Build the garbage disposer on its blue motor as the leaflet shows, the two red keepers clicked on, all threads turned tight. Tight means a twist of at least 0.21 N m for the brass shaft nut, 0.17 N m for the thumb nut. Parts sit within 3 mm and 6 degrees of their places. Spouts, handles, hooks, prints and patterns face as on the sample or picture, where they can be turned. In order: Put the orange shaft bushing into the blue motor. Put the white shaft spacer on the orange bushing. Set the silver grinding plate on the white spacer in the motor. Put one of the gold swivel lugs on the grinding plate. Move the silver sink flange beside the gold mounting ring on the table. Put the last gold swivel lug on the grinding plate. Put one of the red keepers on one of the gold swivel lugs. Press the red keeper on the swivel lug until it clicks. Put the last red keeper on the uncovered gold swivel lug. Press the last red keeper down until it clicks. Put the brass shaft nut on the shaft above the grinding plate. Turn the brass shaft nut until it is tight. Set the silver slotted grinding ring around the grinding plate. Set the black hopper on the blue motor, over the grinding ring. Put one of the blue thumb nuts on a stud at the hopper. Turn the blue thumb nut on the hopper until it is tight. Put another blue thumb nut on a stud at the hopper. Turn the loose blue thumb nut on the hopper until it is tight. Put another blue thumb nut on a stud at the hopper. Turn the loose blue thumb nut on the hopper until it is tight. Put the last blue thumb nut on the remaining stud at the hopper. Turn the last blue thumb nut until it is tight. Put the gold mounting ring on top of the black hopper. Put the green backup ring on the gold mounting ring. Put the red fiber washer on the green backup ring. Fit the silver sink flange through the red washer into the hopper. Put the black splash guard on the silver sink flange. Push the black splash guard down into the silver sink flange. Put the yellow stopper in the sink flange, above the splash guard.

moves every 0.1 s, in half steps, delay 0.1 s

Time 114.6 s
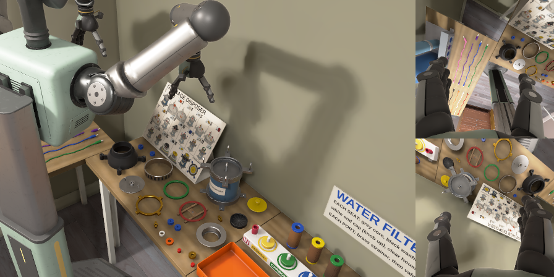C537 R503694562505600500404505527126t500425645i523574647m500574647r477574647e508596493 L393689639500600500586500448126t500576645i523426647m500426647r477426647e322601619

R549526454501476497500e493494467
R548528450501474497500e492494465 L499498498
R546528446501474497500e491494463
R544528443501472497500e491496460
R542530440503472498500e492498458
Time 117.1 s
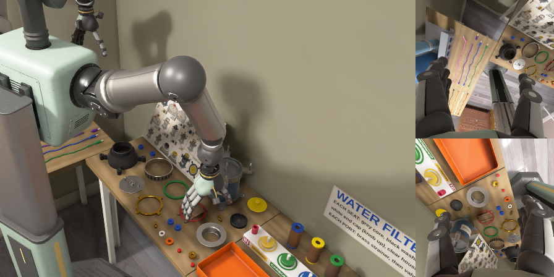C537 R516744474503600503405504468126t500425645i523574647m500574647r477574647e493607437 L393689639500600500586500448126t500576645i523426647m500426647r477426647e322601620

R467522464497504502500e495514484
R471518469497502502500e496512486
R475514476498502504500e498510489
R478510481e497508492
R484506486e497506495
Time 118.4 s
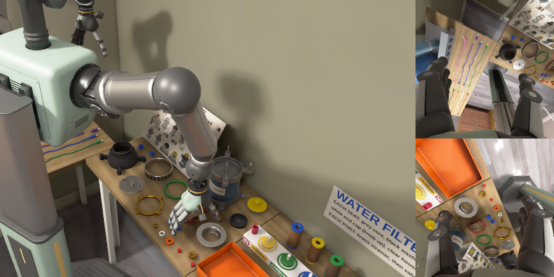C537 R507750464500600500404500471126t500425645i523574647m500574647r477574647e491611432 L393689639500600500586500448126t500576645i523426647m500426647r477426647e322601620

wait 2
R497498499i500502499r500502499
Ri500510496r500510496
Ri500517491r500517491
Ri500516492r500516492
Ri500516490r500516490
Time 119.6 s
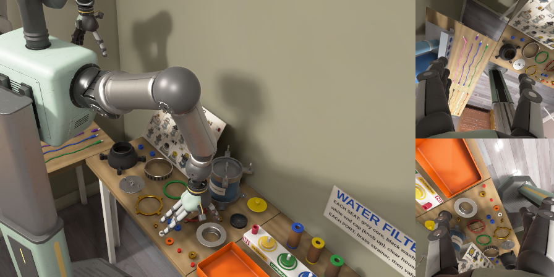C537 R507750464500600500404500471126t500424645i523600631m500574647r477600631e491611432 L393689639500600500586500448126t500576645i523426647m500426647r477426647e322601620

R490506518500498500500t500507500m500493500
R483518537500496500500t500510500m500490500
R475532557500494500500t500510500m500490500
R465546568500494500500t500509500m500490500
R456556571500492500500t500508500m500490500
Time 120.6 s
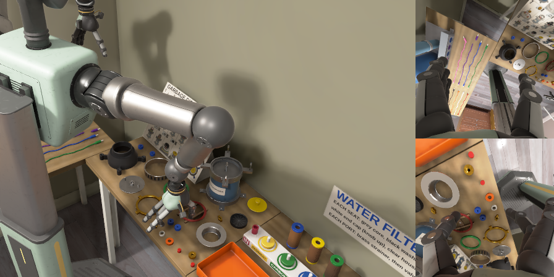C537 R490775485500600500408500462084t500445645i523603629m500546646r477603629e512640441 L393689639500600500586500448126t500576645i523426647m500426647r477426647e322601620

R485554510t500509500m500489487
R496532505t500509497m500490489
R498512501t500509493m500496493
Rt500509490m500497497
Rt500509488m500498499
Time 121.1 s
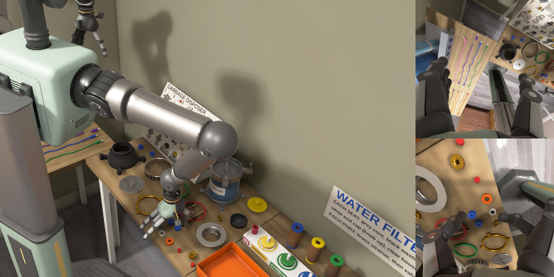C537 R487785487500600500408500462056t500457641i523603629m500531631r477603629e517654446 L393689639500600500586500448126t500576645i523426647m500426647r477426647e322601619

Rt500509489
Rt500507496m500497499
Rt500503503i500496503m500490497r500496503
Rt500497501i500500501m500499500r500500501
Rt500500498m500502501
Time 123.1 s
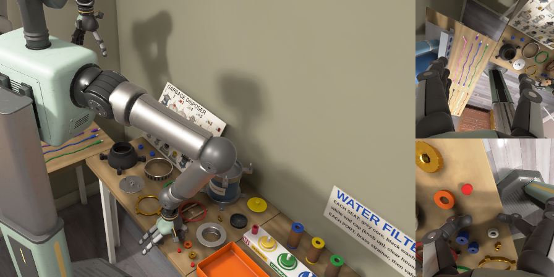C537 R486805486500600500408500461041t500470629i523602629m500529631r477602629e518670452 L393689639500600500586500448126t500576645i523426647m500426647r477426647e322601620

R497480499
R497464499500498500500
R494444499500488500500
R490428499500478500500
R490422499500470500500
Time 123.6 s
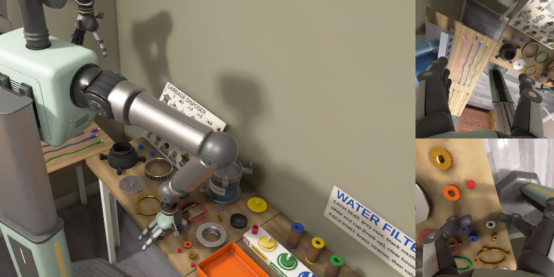C537 R486796486500600500410500456041t500470629i523602629m500529631r477602629e518664450 L393689639500600500586500448126t500576645i523426647m500426647r477426647e322601619

R496422498500464500500
R511428495500462500500
R529436493500462500500e480438473
R550454489500462500500e479446475
R563480488500464500500
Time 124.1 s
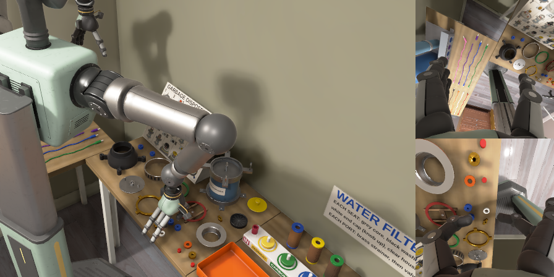C537 R489777485500600500430500429041t500470629i523602629m500529631r477602629e515646444 L393689639500600500586500448126t500576645i523426647m500426647r477426647e322601620

R562514486500464500500
R553542490500462500500
R533562493501462497500
R517568496501466497500
R503558498500476500500
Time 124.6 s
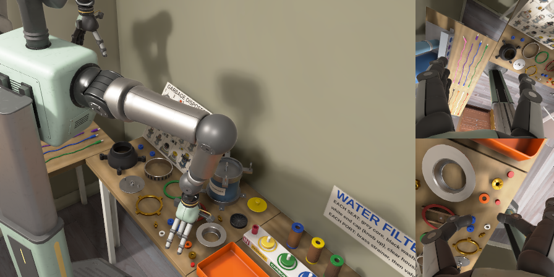C537 R503788482500600500461500408041t500470629i523602629m500529631r477602629e516650445 L393689639500600500586500448126t500576645i523426647m500426647r477426647e322601620

R500540500500486500500
R497520499
R496506498501498497500
hold
R497498499500500500500
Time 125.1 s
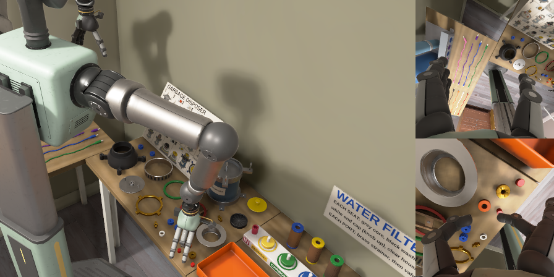C537 R503794482500600500467500405041t500470629i523602629m500529631r477602629e517655447 L393689639500600500586500448126t500576645i523426647m500426647r477426647e322601620

hold
hold
R497510499
R496520498
R496526498
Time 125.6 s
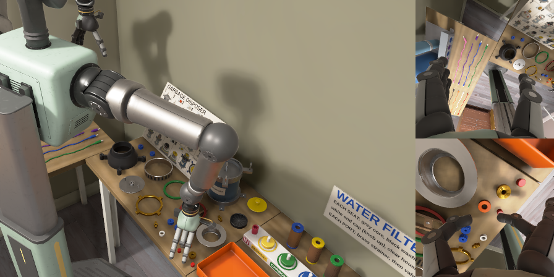C537 R503796482500600500467500406041t500470629i523602629m500529631r477602629e517656447 L393689639500600500586500448126t500576645i523426647m500426647r477426647e322601620

R497528499
R497526499
R497522499
R497520499
R497518499
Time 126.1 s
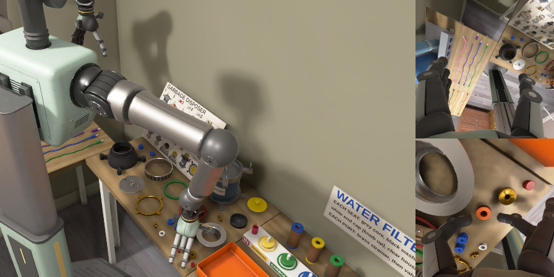C537 R503803482500600500467500406041t500470629i523602629m500529631r477602629e518662450 L393689639500600500586500448126t500576645i523426647m500426647r477426647e322601620

R497510499
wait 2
Rt500503500m500498500
Rt500506500m500495500
Rt500509500m500491500
Rt500511500m500489500
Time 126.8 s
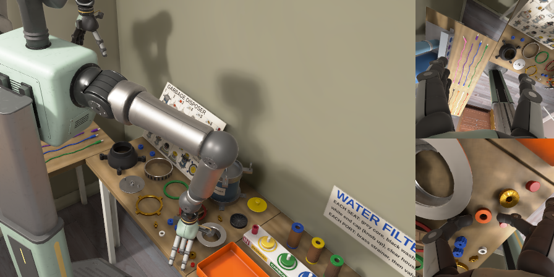C537 R503805482500600500467500406038t500472629i523602629m500527631r477602629e518664451 L393689639500600500586500448126t500576645i523426647m500426647r477426647e322601620

Rt500509500m500489500
Rt500508500m500495500
Rt500498498i500498502m500494497r500498502
Ri500497503m500494496r500497503
Ri500496503r500496503
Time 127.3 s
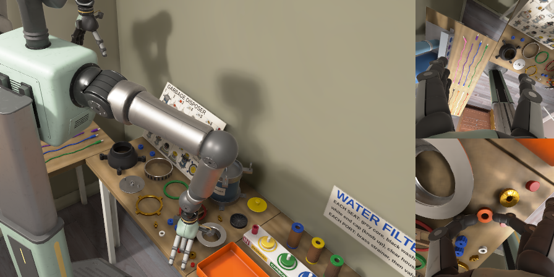C537 R503804482500600500467500406023t500478630i523602630m500519631r477602630e518664450 L393689639500600500586500448126t500576645i523426647m500426647r477426647e322601620

Rt500503498i500495504m500493498r500495504
Rt500505498i500495504r500495504
Rt500506498m500494498
Rt500507497i500496503m500492497r500496503
R497498499i500496503m500491497r500496503
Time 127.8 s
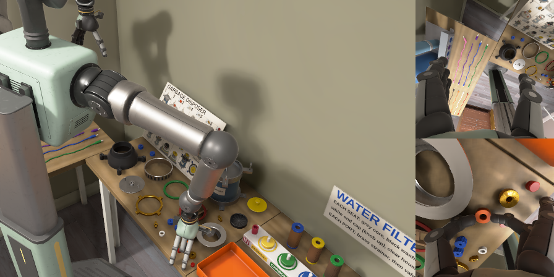C537 R503805482500600500467500406023t500476629i523596634m500517630r477596634e518664450 L393689639500600500586500448126t500576645i523426647m500426647r477426647e322601620

R497484499t500508497i500496503m500490496r500496503
R500466500
R504442509t500509496i500497502m500488494r500497502
R506424520t500509496i500497502m500486493r500497502
R515418538500504500500
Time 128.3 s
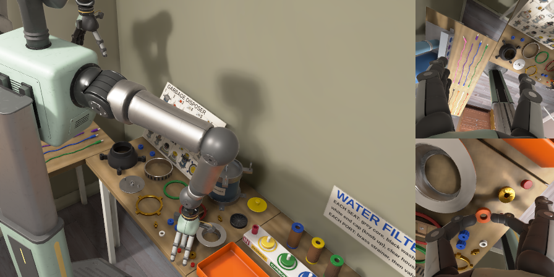C537 R504798483500600500467500406023t500477629i523591638m500518631r477591638e518658448 L393689639500600500586500448126t500576645i523426647m500426647r477426647e322601620

R522422557500508500500t500510495i500497502m500485492r500497502
R527428571500512500500
R527436578498518501500t500511495i500497502m500483491r500497502
R525440579498520501500
R525442579500520500500t500512494i500497501m500482490r500497501
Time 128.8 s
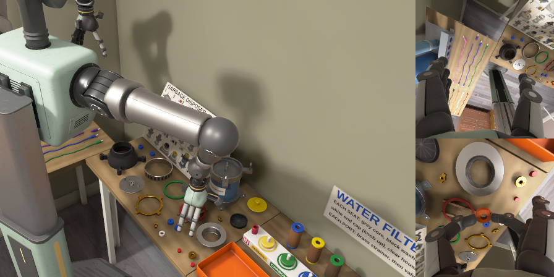C537 R510778499500600500459500409023t500477629i523588640m500517631r477588640e517651447 L393689639500600500586500448126t500576645i523426647m500426647r477426647e322601620

R532446579500520500500t500513493i500498501m500481489r500498501
R539450582500522500500i500497501m500480489r500497501
R543456582500522500500t500514493i500497502m500480488r500497502
R546460582500520500500
R547464584500520500500t500515492i500497502m500478487r500497502
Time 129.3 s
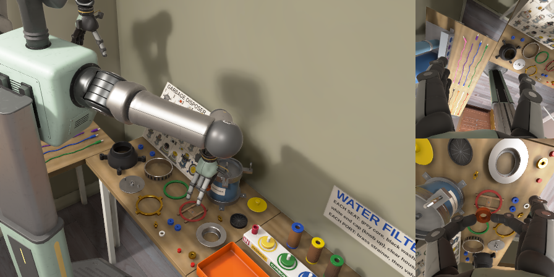C537 R520764521500600500442500419023t500477629i523584642m500517631r477583642e521659456 L393689639500600500586500448126t500576645i523426647m500426647r477426647e322601620

R550466585500520500500e522532574
R549468583500520500500i500498501m500477486r500498501e520524580
R548470581500520500500e518512579
R538480570500518500500e514502574
R530488554499512498500e510492560
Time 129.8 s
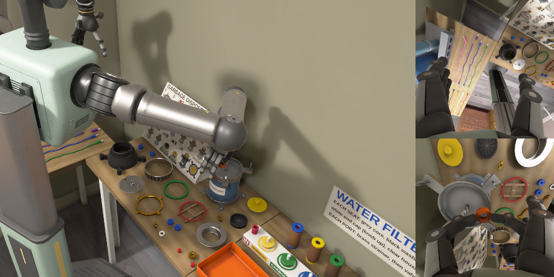C537 R534756544499600500427499431023t500477630i523581644m500517631r477581644e526666474 L393689639500600500586500448126t500576645i523426647m500426647r477426647e322601619

R518500531499508498500t500516491i500498500r500498500e507492543
R506508513e502498522
R499508503e500502507
hold
Ri500499501r500499501
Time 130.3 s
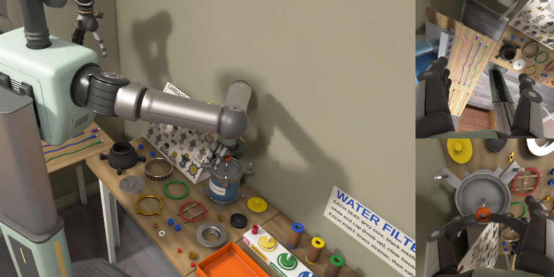C537 R539756552500600500423500437023t500477630i523578644m500517631r477578644e528665483 L393689639500600500586500448126t500576645i523426647m500426647r477426647e322601619

hold
hold
R499506498
R499514498
R499518498501500502500e501498509
R499518498e502496511
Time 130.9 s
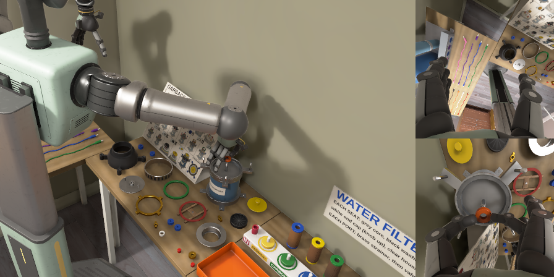C537 R539758552500600500423500436023t500477630i523577645m500517631r477577645e528666484 L393689639500600500586500448126t500576645i523426647m500426647r477426647e322601619

R502518499e501500509
R499520498
R497516499
R496514498
R496510498
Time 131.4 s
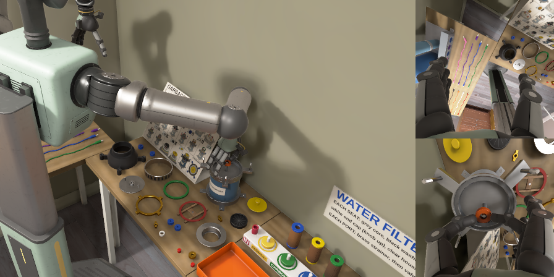C537 R539763552499600500423499436023t500477630i523577645m500517631r477577645e528666485 L393689639500600500586500448126t500576645i523426647m500426647r477426647e322601619

R497508499
R497510499
R497512499
R497514499
hold
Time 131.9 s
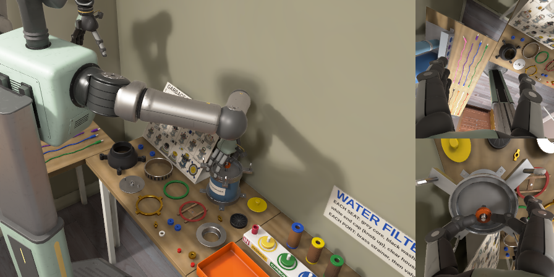C537 R539766552499600500423500436023t500477630i523577645m500518631r477577645e528667485 L393689639500600500586500448126t500576645i523426647m500426647r477426647e322601619

hold
hold
R499510498
R499516498
R499522498
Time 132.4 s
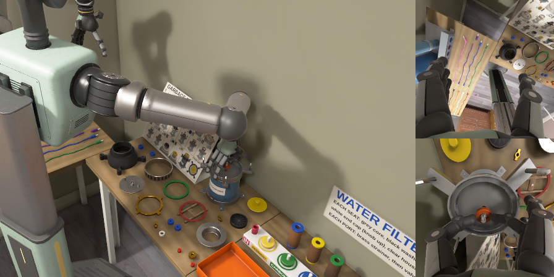C537 R539767552499600500423500436023t500477630i523577645m500518631r477577645e528667486 L393689639500600500586500448126t500576645i523426647m500426647r477426647e322601619

R499522498
R499522498
R499522498
R499522498
R499520498
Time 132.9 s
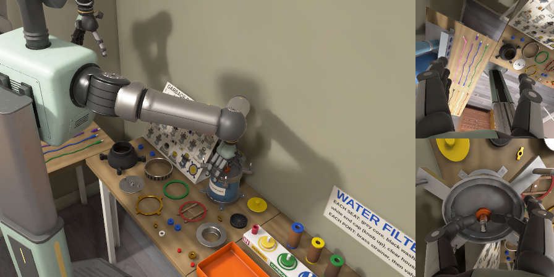C537 R539772552499600500423499436023t500477630i523577645m500518631r477577645e528669487 L393689639500600500586500448126t500576645i523426647m500426647r477426647e322601619

R499516498
hold
hold
R499512498
R499506498
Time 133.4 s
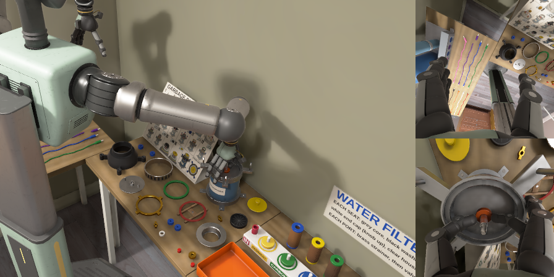C537 R539773553499600501423500436023t500477629i523577645m500518630r477577645e527670487 L392689639500600500586500448126t500576645i523426647m500426647r477426647e322601620

R499502498
R499498498
hold
hold
R497498499
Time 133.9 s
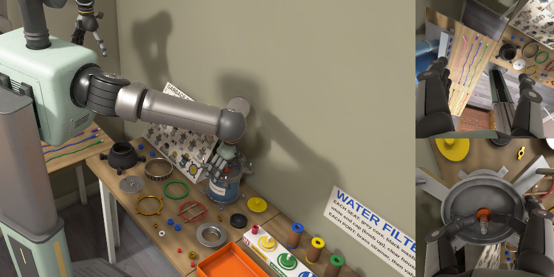C537 R539773553499600500423499436023t500478629i523577645m500518631r477577645e528669487 L393689639500600500586500448126t500576645i523426647m500426647r477426647e322601619

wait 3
Rt500513493m500479488
Rt500505498m500490496
Rt500499500m500499500
R499498498m500501500
Rt500499500
Rt500498500m500502500
Rt500497500m500503500
Rt500494500i500506497m500507500r500506497
Rt500496500i500514492r500514492
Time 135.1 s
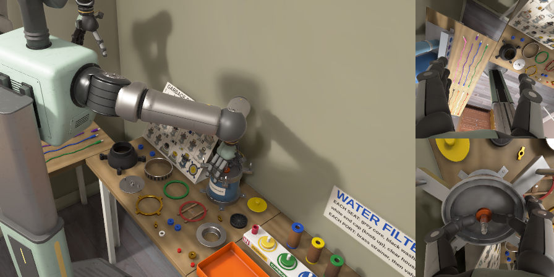C537 R539772552499600500423499436027t500475629i523578645m500520631r477577645e527669487 L393689639500600500586500448126t500576645i523426647m500426647r477426647e322601619

Rt500498500i500519488r500519488
Ri500516490r500516490
Ri500512491r500512491
Ri500507494r500507494
Ri500504496r500504496
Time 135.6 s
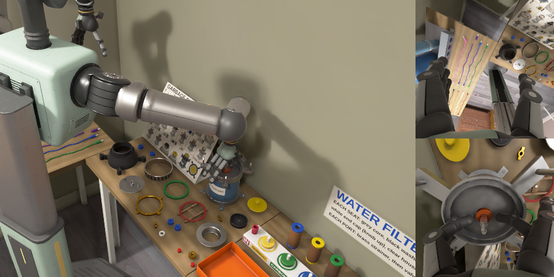C537 R539772552499600500423499436036t500472629i523598633m500526631r477598633e528669487 L393689639500600500586500448126t500576645i523426647m500426647r477426647e322601619

Rr500503498
Ri500502499
hold
hold
R497484499
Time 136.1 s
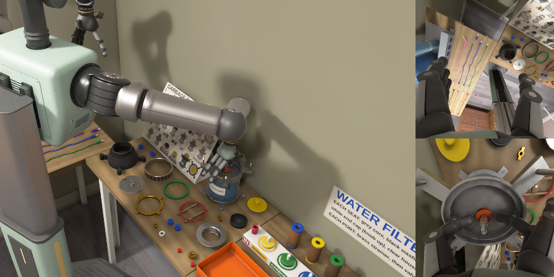C537 R539772552499600500423499436036t500472629i523603629m500526631r477603629e527669487 L393689639500600500586500448126t500576645i523426647m500426647r477426647e322601619

R497466499
R497448499
R496436498
R486440490500502500500
R475456476498506501500
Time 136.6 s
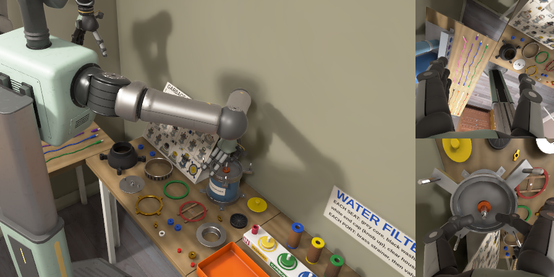C537 R539763552499600500423500436036t500472629i523603629m500526631r477602629e528666484 L393689639500600500586500448126t500576645i523426647m500426647r477426647e322601619

R455466455498514501500
R437466439500522500500
R426470426500526500500
R421478422500526500500
R420492423500526500500
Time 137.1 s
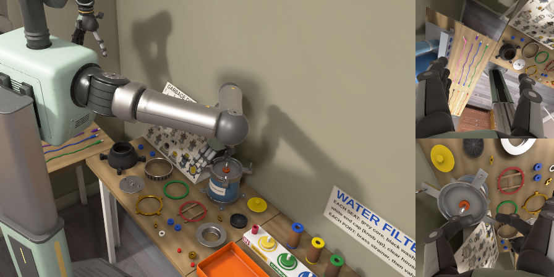C537 R527753540500600500414500449036t500472629i523603629m500526631r477602629e526661470 L393689639500600500586500448126t500576645i523426647m500426647r477426647e322601619

R420508423498526501500
R423528428498526501500
R429548434498526501500
R431560437501528502500
R429564438501528502500
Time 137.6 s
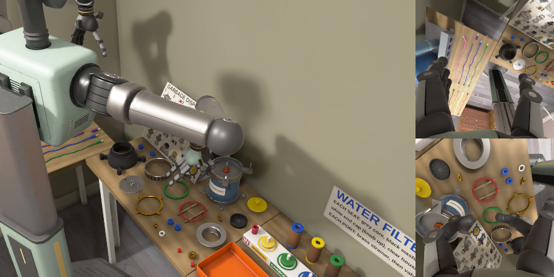C537 R506757520500600500404500471036t500472629i523603629m500526631r477602629e521657455 L393689639500600500586500448126t500576645i523426647m500426647r477426647e322601620

R429560438500526500500
R427560435500526500500
R429560438500526500500
R433566441500526500500
R445572452501524502500
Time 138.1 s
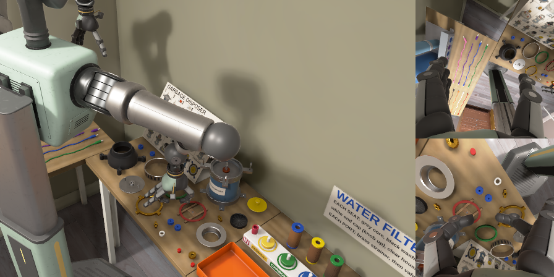C537 R487774503500600500400500497036t500472629i523603629m500526631r477602629e519658451 L393689639500600500586500448126t500576645i523426647m500426647r477426647e322601620

R459580462501522502500
R474570479502514499500
R487550491
R496526498e506514517
Re506502513
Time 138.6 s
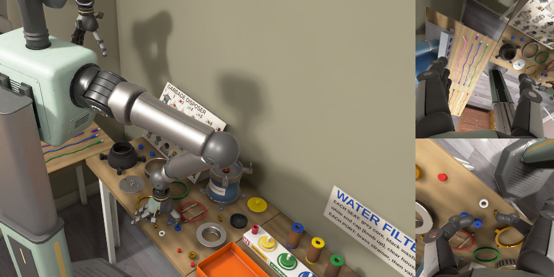C537 R478793495501600500401501512036t500472629i523603629m500526631r477602629e520668454 L393689639500600500586500448126t500576645i523426647m500426647r477426647e322601620

hold
hold
hold
R499516498
R500532500498502501500
